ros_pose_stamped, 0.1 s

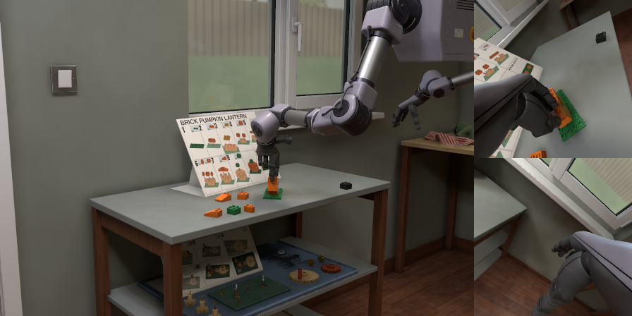R 365 -428 198, 0 0 -100, 100 0 0, 96, tips 15 -12 123, 26 105 124, 5 106 125, -16 106 122, -40 102 103. L 389 345 73, 0 -1 -100, -62 79 0, 9, tips 15 -36 124, 22 -61 125, 5 -60 125, -12 -43 55, -28 -40 51. Base. Camera -910 1601 477, 75 -63 -18, -64 -77 0
right_pose: {position: {x: 0.3646, y: -0.4280, z: 0.1977}, orientation: {x: -0.707, y: -0.707, z: 0.000, w: 0.000}}
right_gripper: {position: 0.0960}
right_thumb: {thumb_x: 0.0150, thumb_y: -0.0120, thumb_z: 0.1231}
right_index: {index_x: 0.0259, index_y: 0.1054, index_z: 0.1244}
right_middle: {middle_x: 0.0050, middle_y: 0.1063, middle_z: 0.1253}
right_ring: {ring_x: -0.0161, ring_y: 0.1062, ring_z: 0.1217}
right_little: {little_x: -0.0397, little_y: 0.1020, little_z: 0.1032}
left_pose: {position: {x: 0.3885, y: 0.3446, z: 0.0734}, orientation: {x: 0.328, y: -0.945, z: 0.003, w: 0.001}}
left_gripper: {position: 0.0090}
left_thumb: {thumb_x: 0.0148, thumb_y: -0.0362, thumb_z: 0.1237}
left_index: {index_x: 0.0217, index_y: -0.0607, index_z: 0.1247}
left_middle: {middle_x: 0.0050, middle_y: -0.0597, middle_z: 0.1248}
left_ring: {ring_x: -0.0118, ring_y: -0.0428, ring_z: 0.0553}
left_little: {little_x: -0.0277, little_y: -0.0399, little_z: 0.0506}
base: {forward: 0.0000, left: 0.0000, turn_left: 0.000}

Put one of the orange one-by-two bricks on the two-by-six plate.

right_pose: {position: {x: 0.3644, y: -0.4283, z: 0.1978}, orientation: {x: -0.707, y: -0.707, z: 0.000, w: 0.000}}
left_pose: {position: {x: 0.3865, y: 0.3437, z: 0.0674}, orientation: {x: 0.328, y: -0.945, z: 0.002, w: 0.002}}
left_gripper: {position: 0.0000}
left_thumb: {thumb_x: 0.0209, thumb_y: -0.0738, thumb_z: 0.1028}
left_index: {index_x: 0.0197, index_y: -0.0409, index_z: 0.1159}
left_middle: {middle_x: 0.0050, middle_y: -0.0397, middle_z: 0.1139}
left_ring: {ring_x: -0.0116, ring_y: -0.0426, ring_z: 0.0555}
left_little: {little_x: -0.0274, little_y: -0.0398, little_z: 0.0509}
base: {forward: 0.0000, left: -0.0002, turn_left: 0.000}
